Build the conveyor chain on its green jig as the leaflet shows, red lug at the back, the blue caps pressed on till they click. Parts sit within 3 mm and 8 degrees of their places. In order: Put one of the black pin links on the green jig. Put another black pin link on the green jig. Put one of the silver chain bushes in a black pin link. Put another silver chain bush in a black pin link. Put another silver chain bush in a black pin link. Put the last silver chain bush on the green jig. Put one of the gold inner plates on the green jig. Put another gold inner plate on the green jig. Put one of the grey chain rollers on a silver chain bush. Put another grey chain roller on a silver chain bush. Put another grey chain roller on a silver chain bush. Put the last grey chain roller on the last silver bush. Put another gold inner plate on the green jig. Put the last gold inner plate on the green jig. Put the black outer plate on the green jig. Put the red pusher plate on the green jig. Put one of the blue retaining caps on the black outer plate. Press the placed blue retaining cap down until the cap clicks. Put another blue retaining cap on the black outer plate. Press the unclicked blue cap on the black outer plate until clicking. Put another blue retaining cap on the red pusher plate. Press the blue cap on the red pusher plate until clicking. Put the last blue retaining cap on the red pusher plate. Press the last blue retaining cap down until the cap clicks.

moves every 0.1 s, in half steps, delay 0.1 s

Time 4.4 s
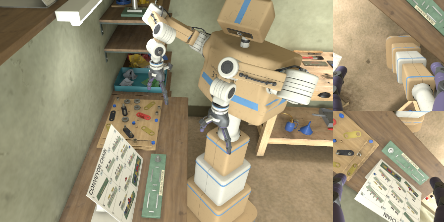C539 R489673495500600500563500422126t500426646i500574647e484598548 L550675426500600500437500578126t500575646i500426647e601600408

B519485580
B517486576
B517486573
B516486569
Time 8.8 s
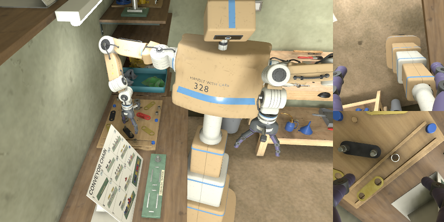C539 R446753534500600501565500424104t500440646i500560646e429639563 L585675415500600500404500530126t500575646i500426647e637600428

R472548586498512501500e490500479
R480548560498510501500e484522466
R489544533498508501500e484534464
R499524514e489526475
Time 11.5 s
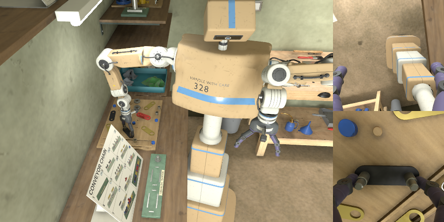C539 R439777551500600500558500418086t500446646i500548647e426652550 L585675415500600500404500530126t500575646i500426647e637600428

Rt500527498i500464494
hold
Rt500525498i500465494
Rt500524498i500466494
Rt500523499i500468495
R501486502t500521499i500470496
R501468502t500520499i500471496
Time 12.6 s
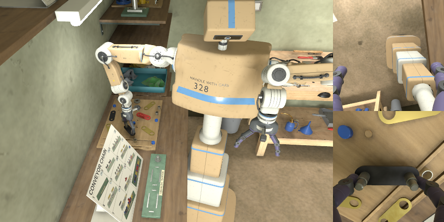C539 R446767543500600500553500415085t500446646i500548647e426644553 L585675415500600500404500530126t500575646i500426647e637600428

R568490422500516500500t500519500
R569496421500516500500
R568498419500514500500
R564498415499514498500
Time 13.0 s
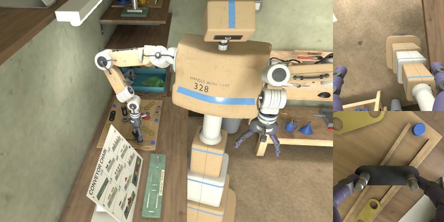C539 R460766526500600500543500410086t500446646i500548647e425654544 L585675415500600500404500530126t500575646i500426647e637600428

R557498410500516500500e503556407
R549496407500516500500
R539496402500514500500
R532496400501514502500
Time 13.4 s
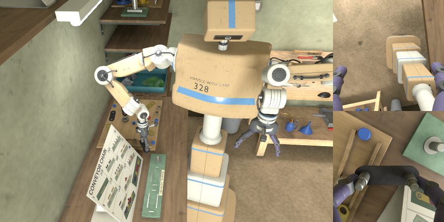C539 R471766505501600500533499406086t500446646i500548647e427665524 L585675415500600500404500530126t500575646i500426647e637600428

R525496398501516502500
R522496398500516500500
R522496398500516500500
R520496398500516500500e540504418
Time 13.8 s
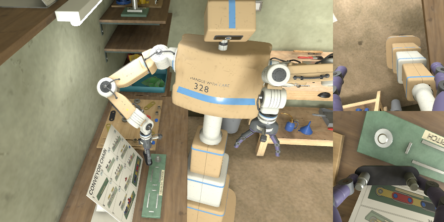C539 R475766482500600500521500402086t500446646i500548647e434669505 L585675415500600500404500530126t500575646i500426647e637600428

R520496398500514500500
R518496396498514501500
R520496398498516501500
R519494401498516501500
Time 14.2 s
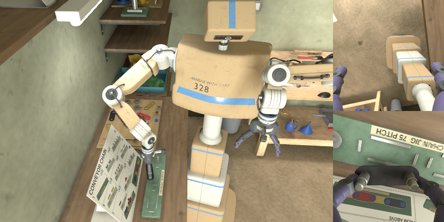C539 R479766462500600500511500401086t500446646i500548647e441670493 L585675415500600500404500530126t500575646i500426647e637600428

R519496401498514501500
R517498408498512501500
R515500417498512501500
R513508433498510501500
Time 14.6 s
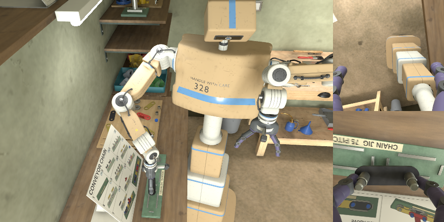C539 R482767441500600501501501400086t500446646i500548647e454670480 L585675415500600500404500530126t500575646i500426647e637600428

R509514447497508500500
R505520463497506500500
R503520479498506501500
R502516493
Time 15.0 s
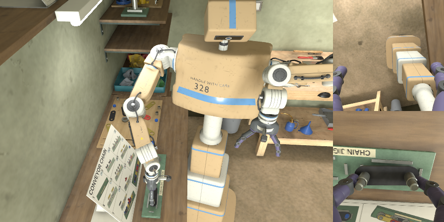C539 R484771430500600501495501400086t500446646i500548647e466672472 L585675415500600500404500530126t500575646i500426647e637600428

R500510500
hold
hold
hold
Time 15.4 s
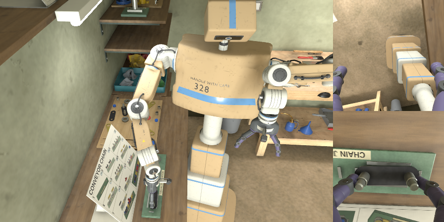C539 R484773429500600500494500400086t500446646i500548647e470673471 L585675415500600500404500530126t500575646i500426647e637600428

hold
hold
R500494506
hold
hold
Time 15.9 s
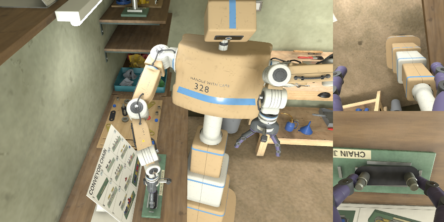C539 R484773429500600500494500400086t500446646i500548647e470673472 L585675415500600500404500530126t500575646i500426647e637600428

R501496504
hold
R501496504500502500500
R496494501500506500500
R493496498498508501500
R496502498498506510500
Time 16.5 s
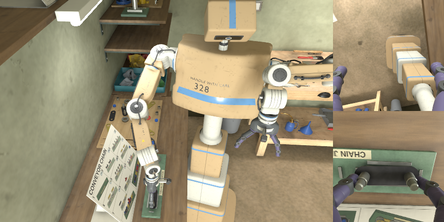C539 R484773429500600500492500400086t500446646i500548647e470673472 L585675415500600500404500530126t500575646i500426647e637600428

R501506502496502517500
R503506503496500514500
R504506505
R504502507
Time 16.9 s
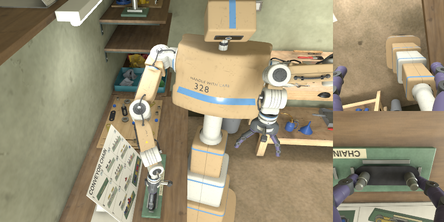C539 R483775428491600498489497401086t500446646i500548647e473674471 L585675415500600500404500530126t500575646i500426647e637600428

R506498510
R504498510502500493500
R500498506504500486500
R497500503504500486500t500520499i500470496
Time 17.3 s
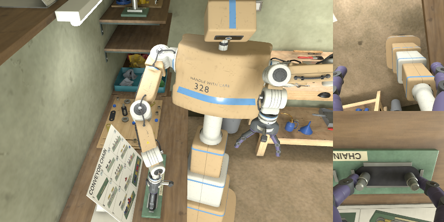C539 R484776429492600498489498401086t500447646i500549647e473675471 L585675415500600500404500530126t500575646i500426647e637600428

R496498501501500492500t500521499i500468495
R497496503499500496500
hold
hold
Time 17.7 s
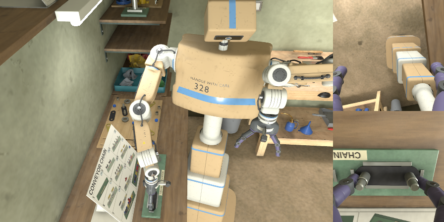C539 R483777429500600500489500401085t500447646i500549647e473675472 L585675415500600500404500530126t500575646i500426647e637600428

Rt500511500i500484499
Rt500501500i500500501
Rt500498500i500502500
Rt500496500i500504500
Rt500493500i500508500
hold
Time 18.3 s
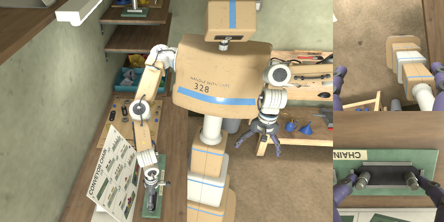C539 R483777428500600500489500401095t500442646i500554647e472675472 L585675415500600500404500530126t500575646i500426647e637600428

Rt500499500
hold
Rt500502500
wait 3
R501474504
R499450508t500498500i500502500e465472496
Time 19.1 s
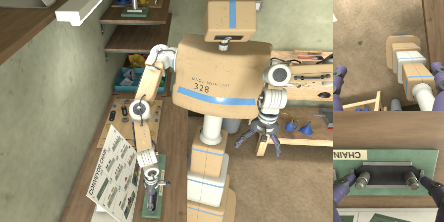C539 R483777428500600500489500401101t500441646i500558647e472675472 L585675415500600500404500530126t500575646i500426647e637600428

R493444535
R489448563502498499500
R483466587502494499500
R482486604502494499500
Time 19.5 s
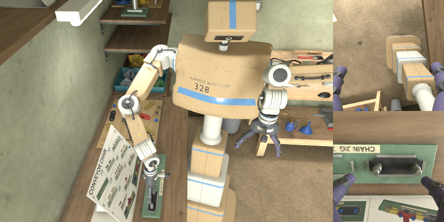C539 R482766435499600499490499401104t500439646i500560647e458670476 L585675415500600500404500530126t500575646i500426647e637600428

R481496609502494499500
R480498611502494499500e442498564
R482498606502494499500
R483498605503494500500
